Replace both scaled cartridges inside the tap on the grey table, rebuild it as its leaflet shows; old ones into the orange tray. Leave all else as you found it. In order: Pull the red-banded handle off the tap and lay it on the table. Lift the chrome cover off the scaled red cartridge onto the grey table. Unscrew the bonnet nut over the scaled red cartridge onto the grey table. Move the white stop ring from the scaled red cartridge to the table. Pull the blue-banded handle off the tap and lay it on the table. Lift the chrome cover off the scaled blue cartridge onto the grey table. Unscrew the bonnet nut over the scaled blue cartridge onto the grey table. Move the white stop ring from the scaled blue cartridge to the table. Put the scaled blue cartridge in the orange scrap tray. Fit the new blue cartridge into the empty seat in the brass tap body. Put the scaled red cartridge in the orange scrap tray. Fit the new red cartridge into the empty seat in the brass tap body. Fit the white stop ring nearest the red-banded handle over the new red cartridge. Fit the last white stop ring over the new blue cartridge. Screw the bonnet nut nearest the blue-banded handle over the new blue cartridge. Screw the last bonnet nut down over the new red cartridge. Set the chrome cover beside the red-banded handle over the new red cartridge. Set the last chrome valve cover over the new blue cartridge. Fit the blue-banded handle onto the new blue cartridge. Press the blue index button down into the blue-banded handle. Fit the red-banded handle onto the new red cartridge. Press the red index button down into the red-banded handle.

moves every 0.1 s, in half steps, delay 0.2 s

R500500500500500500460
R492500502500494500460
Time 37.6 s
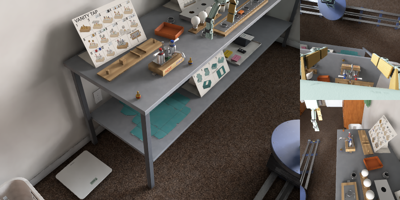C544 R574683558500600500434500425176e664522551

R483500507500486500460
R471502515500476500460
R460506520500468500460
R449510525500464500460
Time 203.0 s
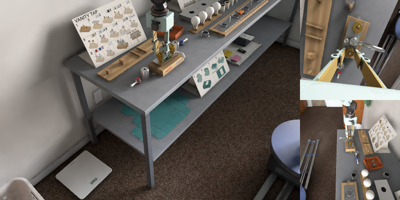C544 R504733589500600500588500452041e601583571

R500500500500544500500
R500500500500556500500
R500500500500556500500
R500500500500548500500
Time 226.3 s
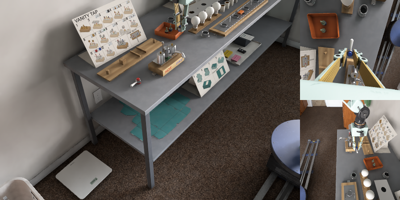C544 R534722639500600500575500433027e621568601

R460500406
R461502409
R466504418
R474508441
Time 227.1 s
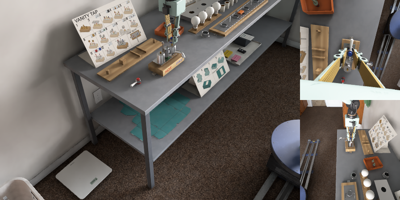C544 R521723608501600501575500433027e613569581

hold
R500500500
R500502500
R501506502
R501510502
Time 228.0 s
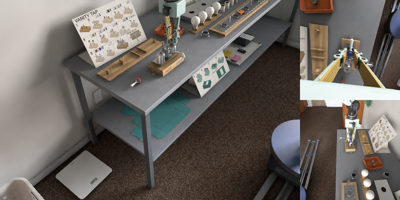C544 R521725608500600500575500433027e612570582

R500512500
R500510500
R500510500
R500500500
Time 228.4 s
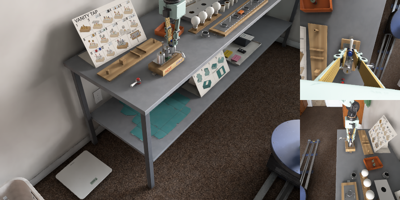C544 R521727608500600500575500433027e611572582

hold
hold
hold
hold
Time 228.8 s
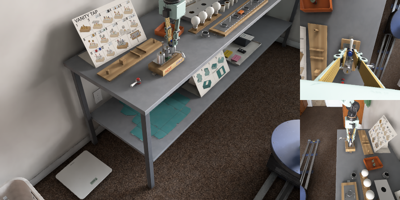C544 R521727608500600500575500433027e611572582

hold
R500500500500500500515
hold
hold
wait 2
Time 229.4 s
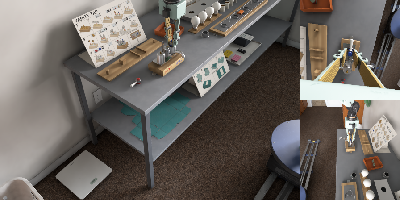C544 R521727608500600500575500433033e611571582

hold
R500498500
R499484498
R499466498
R499456498
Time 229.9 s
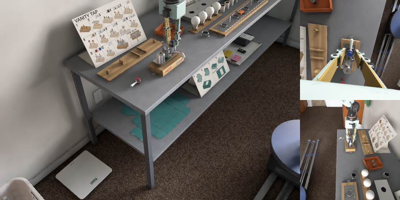C544 R521727608500600500575500433042e611571582

R500462500
R498480501
R500492500
hold
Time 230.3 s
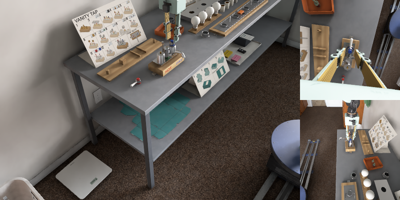C544 R521719608500600500575500433042e614568581

R500500500500500500460
R500500500500500500460
R500500500500500500460
R500500500500500500463
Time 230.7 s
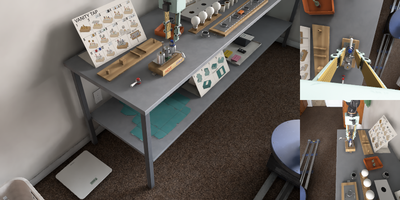C544 R521718608500600500575500433041e614567581

R500500500
hold
hold
R500506500
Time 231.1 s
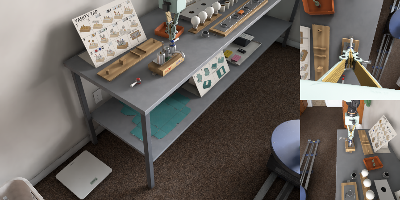C544 R521719608500600500575500433000e614567581

R500514500
R500520500
R500520500
R500520500
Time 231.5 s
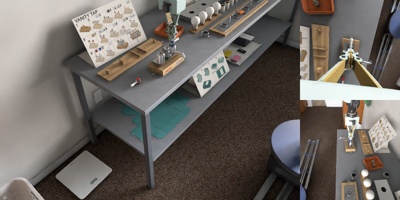C544 R521720608500600500575500433000e614568581

R500528500
hold
R500528500
hold
hold
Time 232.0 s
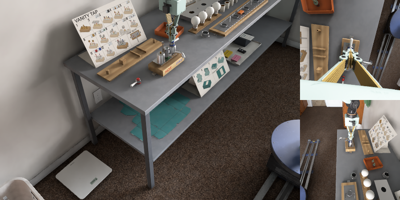C544 R521721608500600500575500433000e613569581

R500534500
R500538500
R500538500
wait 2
R500518500
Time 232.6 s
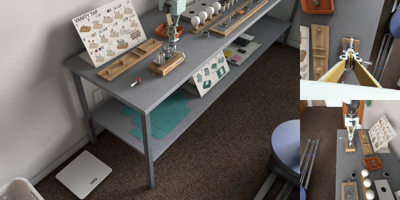C544 R521721608500600500575500433000e613569581

R500496500
R498466499
R491440492500500500540
R470444469500500500540
R447472447500500500540
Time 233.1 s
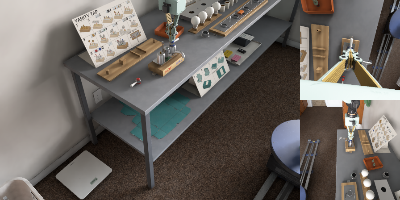C544 R520719608500600500575500433000e614568581

R430494433500500500540
R425498428
R422502427500500500500
R424504425
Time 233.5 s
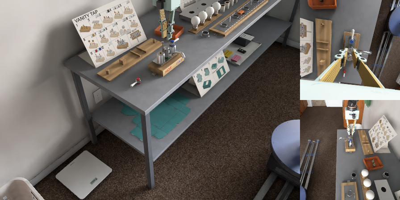C544 R511711599500600500575500433029e611569575

R424502425
R424502426
R422506427
R422512427
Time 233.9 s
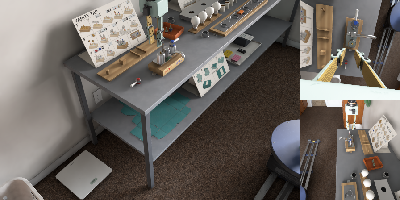C544 R495711583501600500574499433042e602580566

R428530432
R436554440
R451578454
R466592468
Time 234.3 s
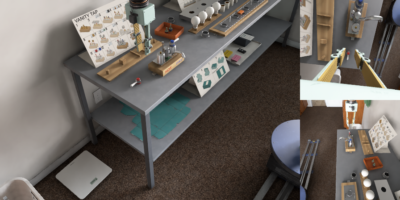C544 R480713568502600500575499433042e592596558

R478598481
R486592489
R494570495
R498546501
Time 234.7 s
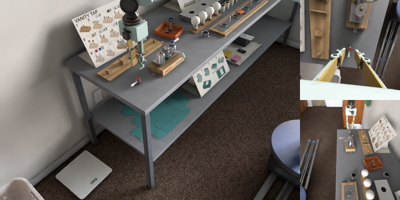C544 R472730560502600500575499433041e584614554

R501520502
hold
hold
hold
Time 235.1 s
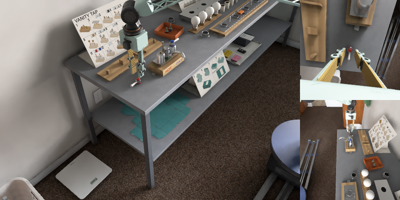C544 R471741560501600500575500433041e583619554

R500518500
R500536500
R500554500
R500556500
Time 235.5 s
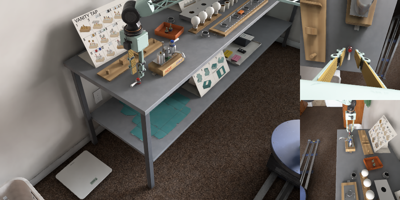C544 R472742560500600500575500433042e583619554

R500546500
R500530500
R500512500
R500504500
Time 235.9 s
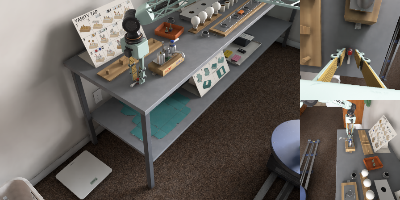C544 R472753560501600500575499433041e581625554

hold
R500500500500500500474
hold
hold
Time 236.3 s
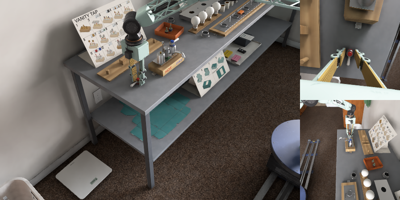C544 R472755560500600500575500433041e581626554

hold
hold
hold
hold
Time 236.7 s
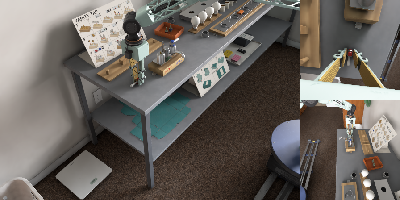C544 R472755560500600500575500433027e581626554

hold
hold
hold
R500476500
R500450500
